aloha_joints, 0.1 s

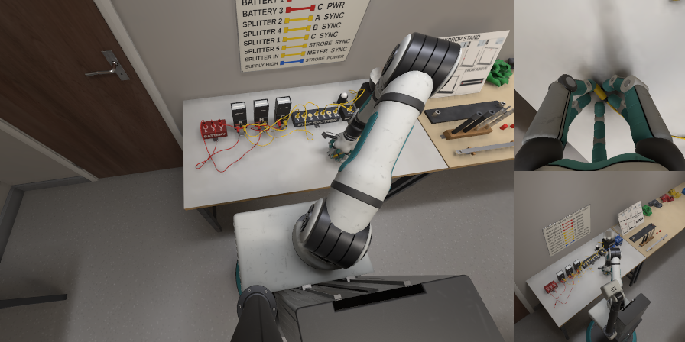R joints 37 52 104 5 26 36, 458 -289 781, -1 6 -100, 22 -97 -6, 29, tips 0 -23 147, 22 -7 146, 13 19 146, -13 18 147, -21 -7 147. Torso joints 734. Base. Camera 4 174 1659, 44 -7 -90, -17 -99 0
[0.649, 0.909, 1.817, 0.087, 0.460, 0.625, 0.19, 0.000, -0.023, 0.147, 0.022, -0.007, 0.146, 0.013, 0.019, 0.146, -0.013, 0.018, 0.147, -0.021, -0.007, 0.147, 0.734, 0.000, 0.000, 0.000]

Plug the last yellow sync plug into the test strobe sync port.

[0.645, 0.921, 1.815, 0.090, 0.449, 0.626, 0.17, 0.000, -0.022, 0.147, 0.021, -0.007, 0.146, 0.013, 0.018, 0.147, -0.012, 0.017, 0.147, -0.019, -0.006, 0.147, 0.734, 0.000, 0.000, 0.000]
